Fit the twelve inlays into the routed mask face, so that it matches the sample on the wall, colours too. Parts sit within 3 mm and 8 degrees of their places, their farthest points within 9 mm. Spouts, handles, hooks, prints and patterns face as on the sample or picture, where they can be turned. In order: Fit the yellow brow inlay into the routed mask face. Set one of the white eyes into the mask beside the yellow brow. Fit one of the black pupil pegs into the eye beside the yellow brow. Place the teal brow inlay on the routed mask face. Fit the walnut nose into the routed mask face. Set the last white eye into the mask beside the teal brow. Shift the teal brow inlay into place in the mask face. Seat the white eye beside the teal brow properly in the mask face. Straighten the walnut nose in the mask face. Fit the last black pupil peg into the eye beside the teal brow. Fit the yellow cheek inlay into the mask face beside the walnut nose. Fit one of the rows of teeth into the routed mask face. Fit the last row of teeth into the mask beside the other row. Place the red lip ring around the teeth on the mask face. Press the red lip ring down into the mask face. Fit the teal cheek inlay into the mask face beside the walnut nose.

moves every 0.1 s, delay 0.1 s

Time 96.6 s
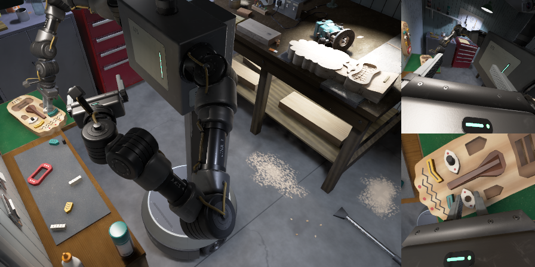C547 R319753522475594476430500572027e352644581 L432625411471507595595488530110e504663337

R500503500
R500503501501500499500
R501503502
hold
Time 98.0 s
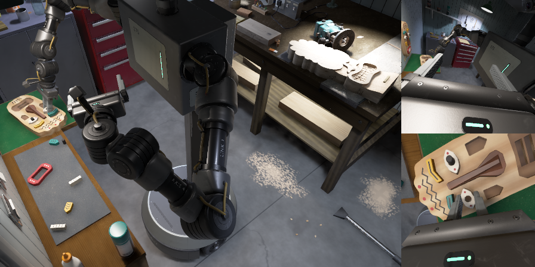C547 R319754522476594476430500571027e352644581 L433625411471507595595488530110e504663337

hold
R500504503
R501503503
hold
R502504503
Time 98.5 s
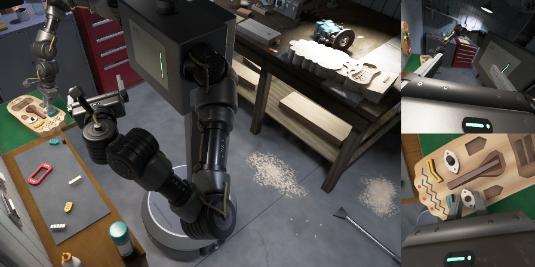C547 R319753522475594476430500571027e352644581 L433625411470507595595488530110e504663337

R503504502
hold
R503503501
R503504500
hold
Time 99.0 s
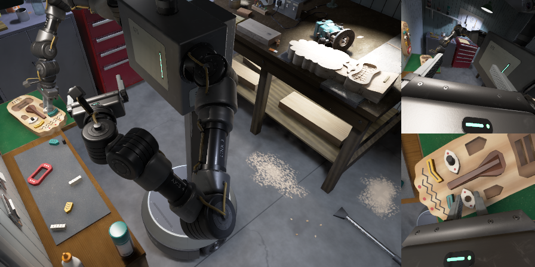C547 R319753522475594476430500572027e352644581 L432625411471507595595488530110e504663337

R503503500
R502503499
R501503499
R500504499
R500503498
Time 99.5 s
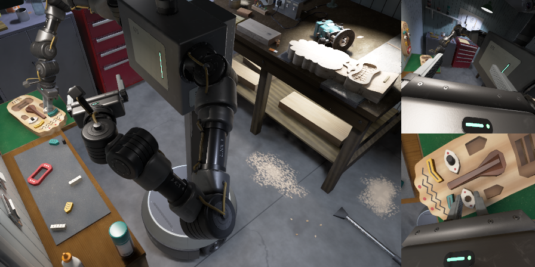C547 R319754522475594476430500572027e352644581 L432625411471507595595488530110e504663337

R499503498
R497503499
hold
R496503499
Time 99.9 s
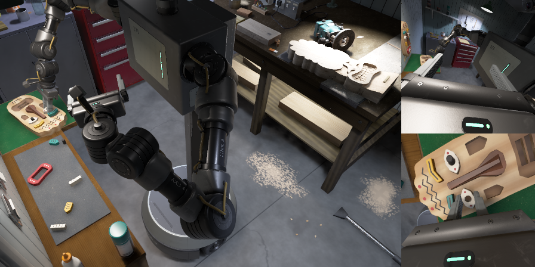C547 R319754522476594476430500572027e352644581 L433625411471507595595488530110e504663337

R495503500
R495502501
R495503501
hold
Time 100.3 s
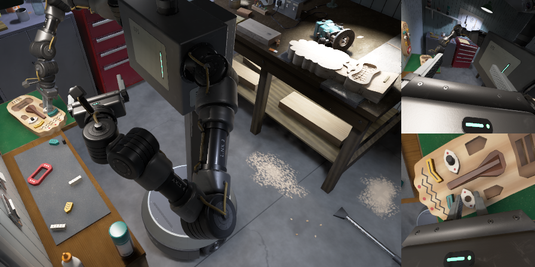C547 R319754522476594476430500571027e351644580 L433625411470507595595488530110e504663337

R497503503
hold
R498503504
R500503504
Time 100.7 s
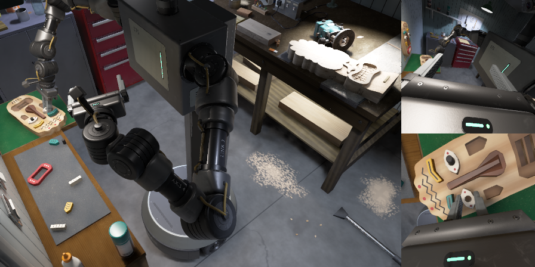C547 R318753522476594476430501571027e352644581 L433625411470507595595488530110e504663337

R500503505
R501503506
R503504506
R504504505
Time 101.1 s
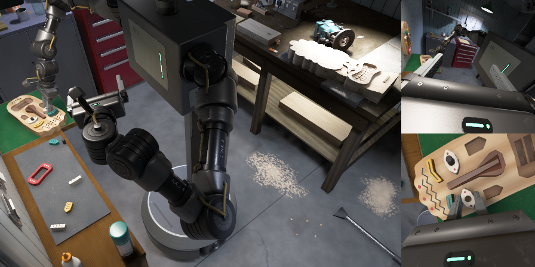C547 R318753523475594475430500571027e352644581 L432626411470507595595488530110e504663337

R505504504
R506504503
R506504502
R506504501
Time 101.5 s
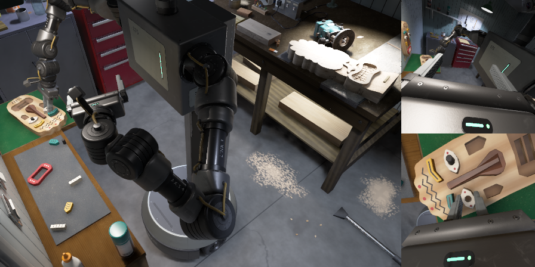C547 R319753523475594475430500572027e353644582 L432626411471507595595488530110e504663337

R504503499
R503503498
R502503496
R502503495
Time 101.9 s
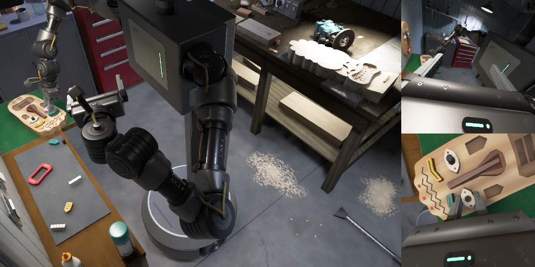C547 R320754523475594476430500572027e353644582 L432625411471507595595488530110e504663337

R501503493
R500503493
R498503494
R496502495
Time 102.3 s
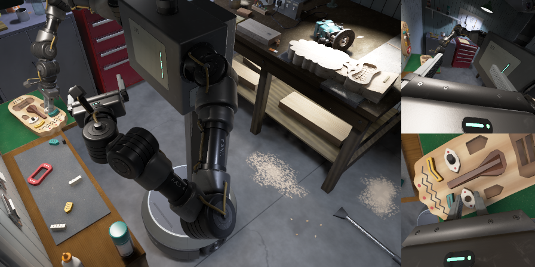C547 R320754522476594477430500572027e352644581 L433625411471507595595488530110e504663337

R494502495
R493502496
R493502497
R494502499
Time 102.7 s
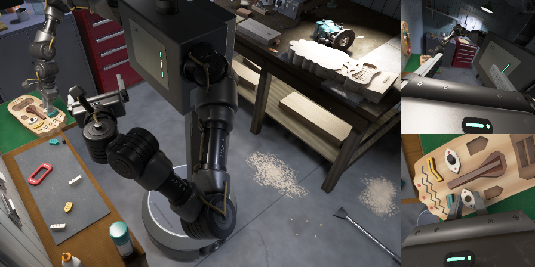C547 R319754521476594477430500572027e351644580 L433625411471507595595488530110e504663337

R496502502
R497503503
R497503505
R497503506
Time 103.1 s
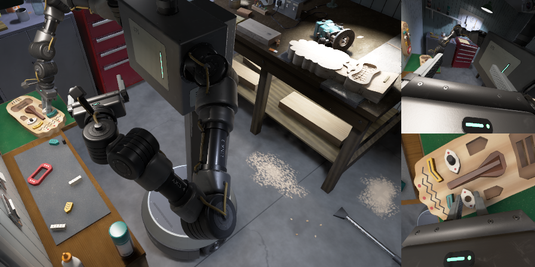C547 R318753521476594476430500571027e351644580 L433625411470507595595488530110e504663337

R497503508
R498504509
R499504509
R501503508
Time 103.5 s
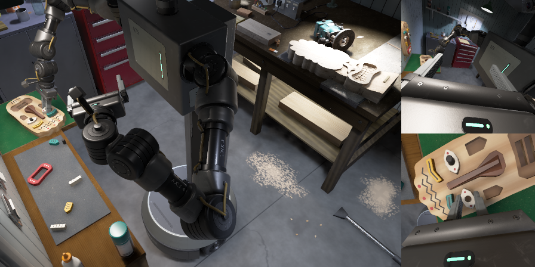C547 R318753522476594475430501571027e352644581 L433625411470507595595488530110e504663337

R502503507
R502504506
R503504504
R504504504
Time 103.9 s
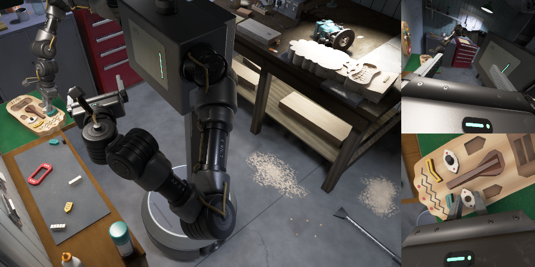C547 R318753523475594475430500571027e352644582 L432626411470507595595488530110e504663337

R505504504
R505504504
hold
R507504503
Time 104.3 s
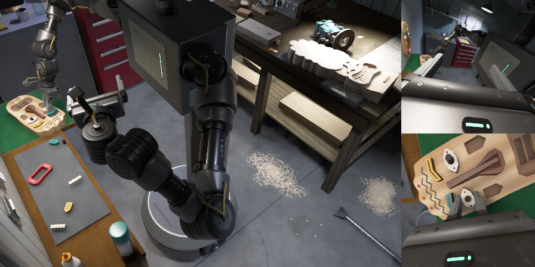C547 R318753523475594475430500572027e353644582 L432626411471507595595488530110e504663337

R507503502
R507503501
R504503500
R503504499
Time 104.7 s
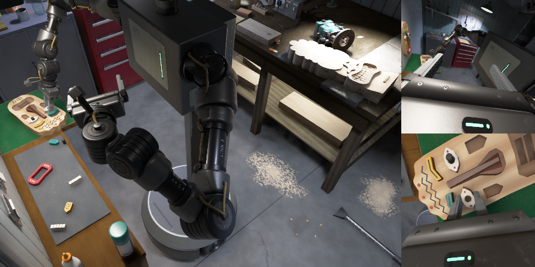C547 R320753523475594476430500572027e353644582 L432625411471507595595488530110e504663337

R502503498
R502503496
R502503494
R500503494
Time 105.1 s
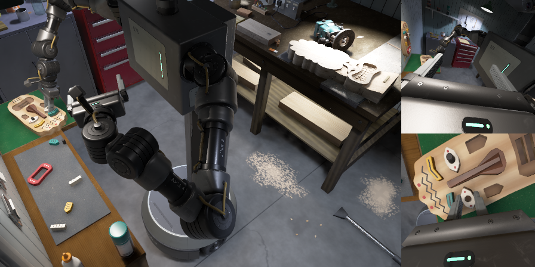C547 R320753523475594477430499572027e353644582 L433625411471507595595488530110e504663337

R499503493
R497502496
R496502498
R495502501
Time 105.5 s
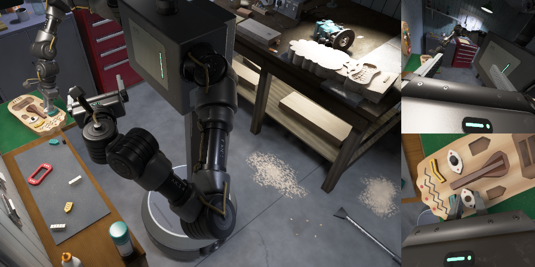C547 R320754521476594476430500572027e352645581 L433625411471507595595488530110e504663337

R497503503
R498503505500501500500
R499503505500502500500
R499503505
